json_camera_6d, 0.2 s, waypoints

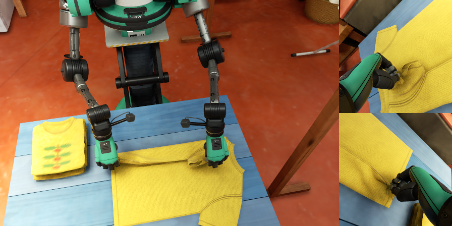R -204 179 1061, -3 44 90, 19 88 -43, 0, tips 20 49 121, 25 59 127, 5 48 122, -12 48 122, -28 50 109. L 145 172 1063, -4 44 90, -17 -89 42, 0, tips 19 -48 120, 16 -60 126, 5 -51 123, -12 -50 122, -27 -52 109. Base. Camera 988, 1 -61 -79
{"right": {"position": [-0.204, 0.179, 1.061], "rotation": [0.982, -0.154, 0.107, 0.185, 0.882, -0.433], "gripper": 0.000, "thumb": [0.020, 0.049, 0.121], "index": [0.025, 0.059, 0.127], "middle": [0.005, 0.048, 0.122], "ring": [-0.012, 0.048, 0.122], "little": [-0.028, 0.050, 0.109]}, "left": {"position": [0.145, 0.172, 1.063], "rotation": [-0.984, 0.141, -0.109, -0.175, -0.888, 0.425], "gripper": 0.000, "thumb": [0.019, -0.048, 0.120], "index": [0.016, -0.060, 0.126], "middle": [0.005, -0.051, 0.123], "ring": [-0.012, -0.050, 0.122], "little": [-0.027, -0.052, 0.109]}, "base": [0.000, 0.000, 0.000]}

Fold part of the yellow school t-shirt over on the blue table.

{"right": {"position": [-0.204, 0.183, 1.061], "rotation": [0.984, -0.144, 0.108, 0.176, 0.887, -0.427], "gripper": 0.000, "thumb": [0.019, 0.070, 0.109], "index": [0.020, 0.037, 0.116], "middle": [0.005, 0.045, 0.121], "ring": [-0.012, 0.048, 0.122], "little": [-0.028, 0.051, 0.109]}, "left": {"position": [0.146, 0.182, 1.068], "rotation": [-0.984, 0.143, -0.108, -0.176, -0.883, 0.435], "gripper": 0.000, "thumb": [0.019, -0.069, 0.109], "index": [0.020, -0.038, 0.117], "middle": [0.004, -0.048, 0.121], "ring": [-0.012, -0.051, 0.122], "little": [-0.028, -0.053, 0.109]}, "base": [0.000, 0.000, -0.001]}
